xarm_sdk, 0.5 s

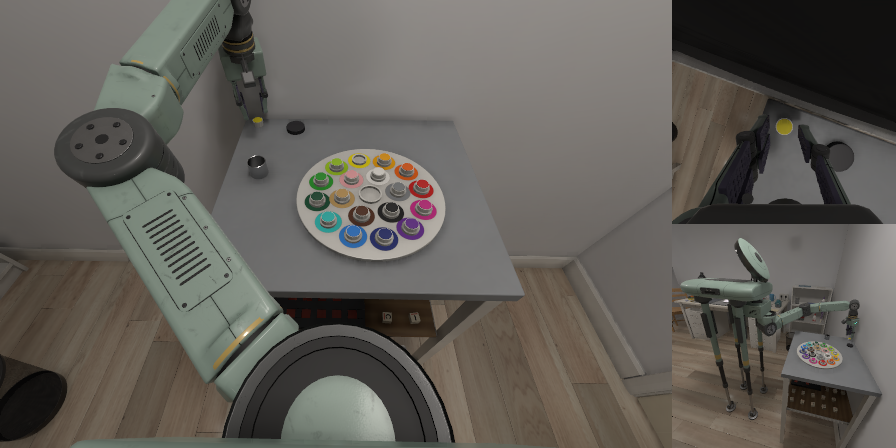R 870 215 855, 19 7 -98, 34 -94 0, 36. Base. Head 1 53. Camera 230 1 1225, 60 1 -80, 2 -100 0
arm.set_servo_cartesian([870.2, 215.3, 854.6, -180.0, -11.9, 19.8])
arm.set_gripper_position(258)
base.move(0.0, 0.0, 0.0)
head.move(0.9, 53.0)

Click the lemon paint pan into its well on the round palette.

arm.set_servo_cartesian([870.6, 214.9, 827.7, -180.0, -11.8, 19.8])
arm.set_gripper_position(3)
base.move(0.0, 0.1, 0.0)
head.move(0.8, 53.0)
